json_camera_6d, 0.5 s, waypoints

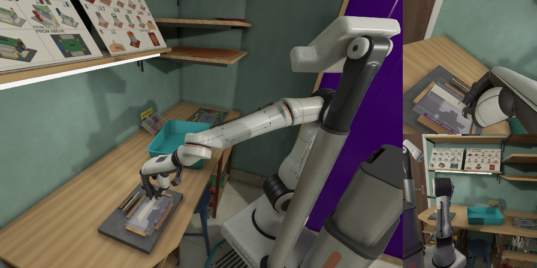R -174 229 722, -13 85 51, -93 -28 23, 0, tips 21 57 176, 33 75 178, 9 75 177, -14 60 80, -31 60 72. Base. Camera 652, 4 -87 -49
{"arm": {"position": [-0.174, 0.229, 0.722], "rotation": [-0.338, 0.445, -0.829, -0.933, -0.277, 0.232], "gripper": 0.000, "thumb": [0.021, 0.057, 0.176], "index": [0.033, 0.075, 0.178], "middle": [0.009, 0.075, 0.177], "ring": [-0.014, 0.060, 0.080], "little": [-0.031, 0.060, 0.072]}, "base": [0.000, 0.000, 0.000]}

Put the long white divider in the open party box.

{"arm": {"position": [-0.174, 0.231, 0.721], "rotation": [-0.339, 0.461, -0.820, -0.927, -0.311, 0.209], "gripper": 0.000, "thumb": [0.024, 0.080, 0.167], "index": [0.030, 0.064, 0.173], "middle": [0.008, 0.065, 0.172], "ring": [-0.014, 0.061, 0.080], "little": [-0.030, 0.059, 0.072]}, "base": [0.000, 0.000, 0.000]}
